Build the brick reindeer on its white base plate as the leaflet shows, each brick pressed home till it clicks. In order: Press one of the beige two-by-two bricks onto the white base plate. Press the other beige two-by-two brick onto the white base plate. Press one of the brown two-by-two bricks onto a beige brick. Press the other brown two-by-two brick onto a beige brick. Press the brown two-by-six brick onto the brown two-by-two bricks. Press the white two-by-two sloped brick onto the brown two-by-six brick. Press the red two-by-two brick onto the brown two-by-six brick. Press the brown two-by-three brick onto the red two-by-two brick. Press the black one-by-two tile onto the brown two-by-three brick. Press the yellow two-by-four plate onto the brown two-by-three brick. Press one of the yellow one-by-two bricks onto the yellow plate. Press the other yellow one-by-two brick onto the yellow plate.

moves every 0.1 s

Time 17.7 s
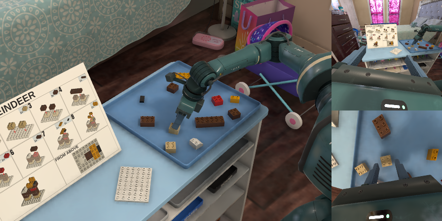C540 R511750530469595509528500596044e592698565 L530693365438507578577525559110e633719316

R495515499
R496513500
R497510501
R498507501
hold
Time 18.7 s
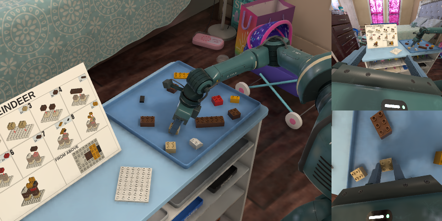C540 R509755530469595509528500596031e591702563 L530693365438507578577525559110e633719316

hold
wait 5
R501493501
R500484500
R498471496500498500500
R495463489500497500500
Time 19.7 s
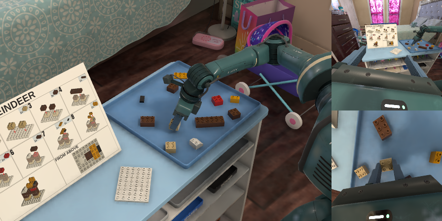C540 R509749530469595509527500596030e590700564 L530693365438507578577525559110e633719316

R488469475500496500500
R481482461500495500500
R477493452500495500500
R477499450500496500500
R477502450500496500500
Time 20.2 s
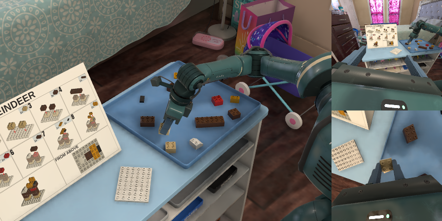C540 R500740510469595506519500598030e572708553 L530693365438507578577525559110e633719316

R476502451500496500500
R476502451500496501500
R477502450500496501500
R477502450500496501500
R477503451500496500500
